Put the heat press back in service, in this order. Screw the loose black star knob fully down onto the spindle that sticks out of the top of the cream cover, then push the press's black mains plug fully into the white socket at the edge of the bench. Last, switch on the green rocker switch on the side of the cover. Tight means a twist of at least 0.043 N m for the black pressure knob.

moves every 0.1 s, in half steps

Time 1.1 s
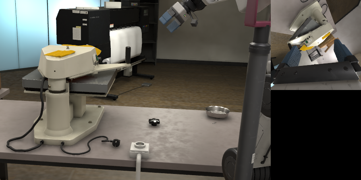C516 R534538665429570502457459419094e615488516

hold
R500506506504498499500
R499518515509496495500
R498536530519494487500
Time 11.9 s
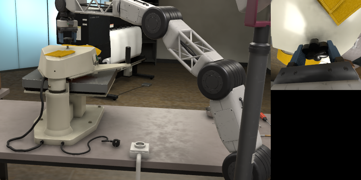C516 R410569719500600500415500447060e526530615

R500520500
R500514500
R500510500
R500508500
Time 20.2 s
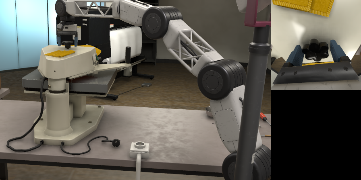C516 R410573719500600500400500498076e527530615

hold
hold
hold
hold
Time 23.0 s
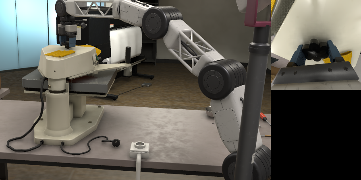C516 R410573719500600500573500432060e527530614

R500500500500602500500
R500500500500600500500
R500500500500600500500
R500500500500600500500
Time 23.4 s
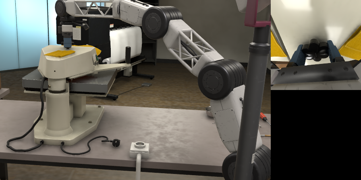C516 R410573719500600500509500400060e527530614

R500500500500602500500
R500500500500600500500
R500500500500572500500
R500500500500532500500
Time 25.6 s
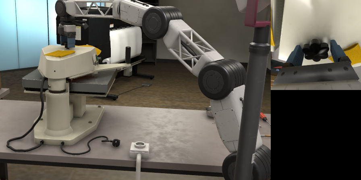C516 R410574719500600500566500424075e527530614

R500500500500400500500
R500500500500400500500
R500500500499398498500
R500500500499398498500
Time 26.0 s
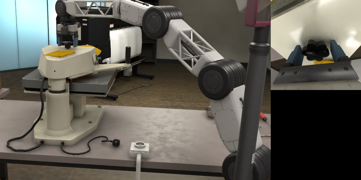C516 R410573719500600500599500487075e527529614

R500502500500400500500e498508501
R500500500498400501500
R500500500500398500500
R500500500500398500500
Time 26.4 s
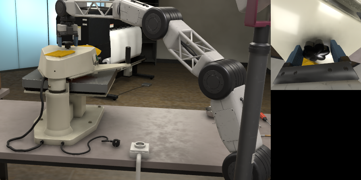C516 R410574719500600500583500556075e527530614

R500500500500400500500
R500500500500400500500
R500500500500400500500
R500498500500398500500
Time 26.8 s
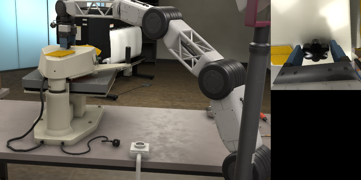C516 R410574719500600500525500597075e527530614

R500498500500398500500
R500500500500400500500
R500502500500400500500
R500500500500398500500
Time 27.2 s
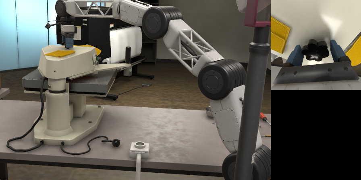C516 R410574719500600500454500589075e527529614

R500500500500398500500
R500500500500400500500
R500500500500400500500e500506500
R500500500500398500500e500506500
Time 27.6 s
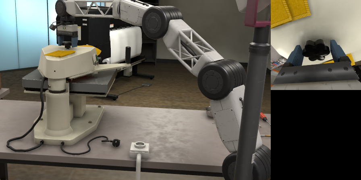C516 R410573719500600500407500536075e527530615

R500502500500416500500e500504500
R499500498500456500500
hold
hold
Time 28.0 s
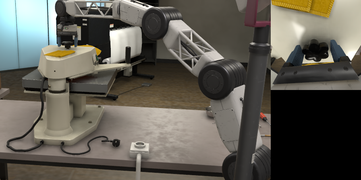C516 R410574719500600500400500499075e526530614

hold
R500498500500500500480
hold
hold
hold
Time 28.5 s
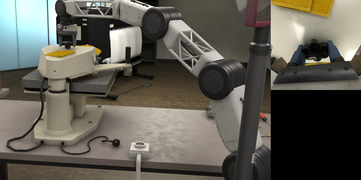C516 R410573719500600500400500499061e526530614

hold
hold
R500502500500518500493
R500502500500556500504
R500502500500588500500
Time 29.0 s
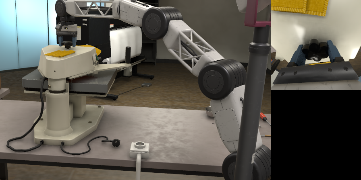C516 R410573719500600500400500508060e527530614

R500502500500600500500
R500502500500600500500
R500502500500600500500
R500502500500600500500
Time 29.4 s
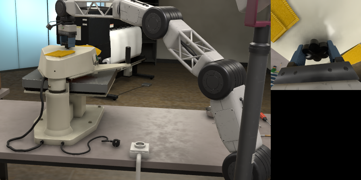C516 R410573719500600500436500577060e527530614

R500502500500600500500
R500502500500602500500
R500502500500602500500
R500502500500600500500
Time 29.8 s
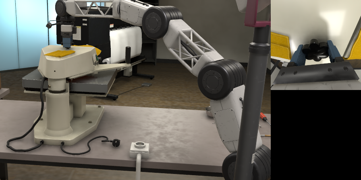C516 R410574719500600500495500600060e527529614

R500502500500600500500e500506500
R500502500500602500500
R502502499500602500500
R500502500500600500500
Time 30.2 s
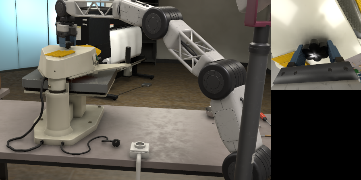C516 R410574719500600500569500572060e527530614

R500502500499600498500
R500502500500600500500
R500502500500600500500
R500502500500602500500
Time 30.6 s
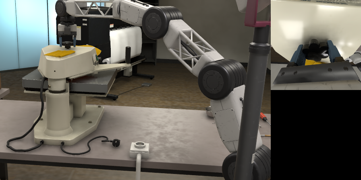C516 R410574719500600500600500509060e527530614

R500502500500602500500
R500502500500600500500
R500502500500600500500
R500502500500602500500
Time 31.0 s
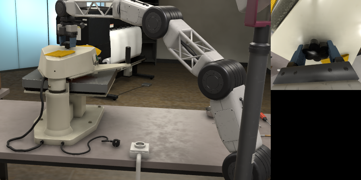C516 R410574719500600500580500440060e527529614

R500502500500602500500e500508500
R500502500500600500500
R500502500500600500500
R500502500500600500500
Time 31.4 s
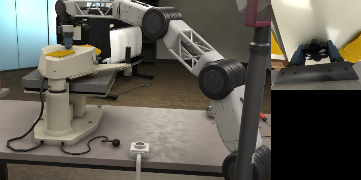C516 R410574719500600500520500402060e527530614

R500502500500602500500
R500502500500602500500
R500502500500576500500
R500502500500536500500
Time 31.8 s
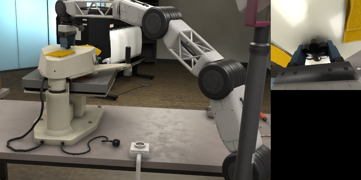C516 R410574719500600500455500411060e527530614

hold
hold
R500502500500498500516
hold
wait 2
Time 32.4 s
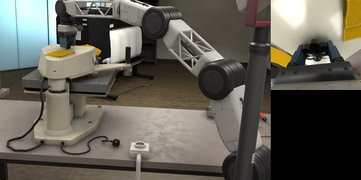C516 R410574719500600500451500413060e527530614

hold
R500498500
R500496500500492500500
R500498500500456500500
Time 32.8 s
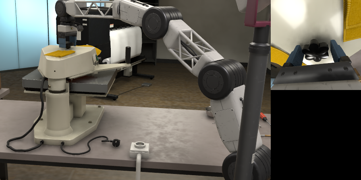C516 R410574719500600500452500412076e527530614

R500500500500420500500
R500500500500402500500
R500500500500398500500
R500500500500398500500
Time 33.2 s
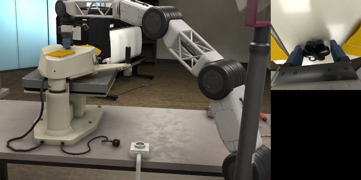C516 R410574719500600500506500400076e527529614

R500500500500400500500
R500500500500400500500
R500500500500400500500e500508500
R500502500500398500500
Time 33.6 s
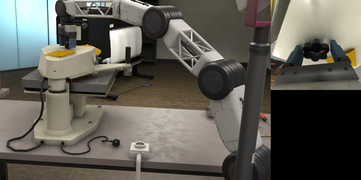C516 R410574719500600500577500436076e527530614

R500500500500398500500
R500500500500400500500
R500500500499400498500
R500500500499398498500
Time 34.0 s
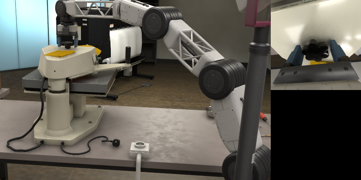C516 R410574719500600500600500494076e527530614

R500498500500398500500
R500500500500400500500
R500498500500400500500
R500500500500398500500
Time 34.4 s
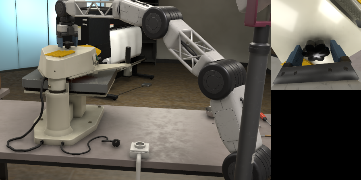C516 R410574719500600500572500569076e527530614

R500500500500398500500
R500502500500400500500
R500500500500400500500
R500500500500400500500
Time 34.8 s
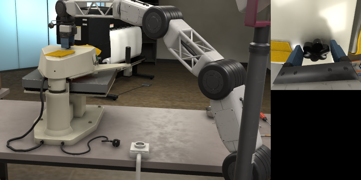C516 R410574719500600500517500598076e527529614

R500500500499398498500e498508501
R500502500499398498500
R500500500500400500500
R500498500500400500500
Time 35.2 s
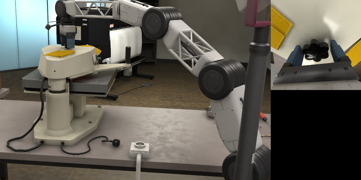C516 R410574719500600500440500580076e527530614

R500498500500398500500
R500500500500398500500
R500500500500400500500
R500500500500414500500
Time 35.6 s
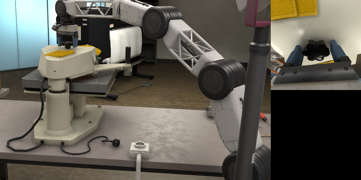C516 R410574719500600500402500520076e527530614

R500500500500452500500
R500500500500484500500
hold
hold
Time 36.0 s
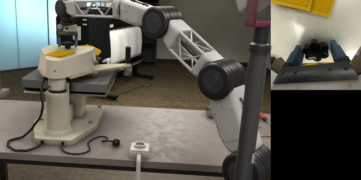C516 R410574719500600500400500498076e527529614

R500500500500502500480
hold
R500500500500500500500
hold
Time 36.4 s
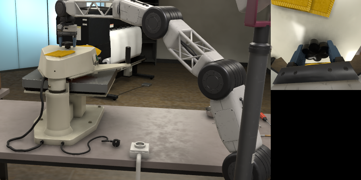C516 R410574719500600500400500498060e527529614

hold
hold
R500500500500514500493
R500500500500552500504
R500500500500586500500
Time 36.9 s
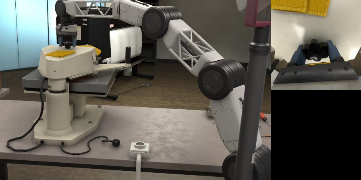C516 R410574719500600500400500506060e527529614

R500500500500598500500
R500500500500600500500
R500500500500600500500e500506500
R500500500500600500500e502506499
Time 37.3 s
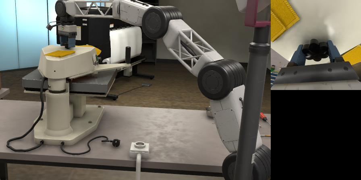C516 R410574719500600500434500575060e527530615

R500500500500600500500e502504499
R500500500500602500500
R500500500500602500500
R500502500500600500500
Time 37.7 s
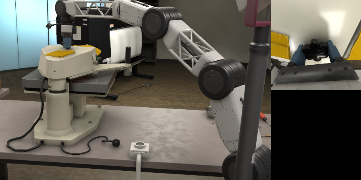C516 R410574719500600500501500600060e527530615

R500502500500586500500
R500500500500548500500
R500500500500516500500
hold
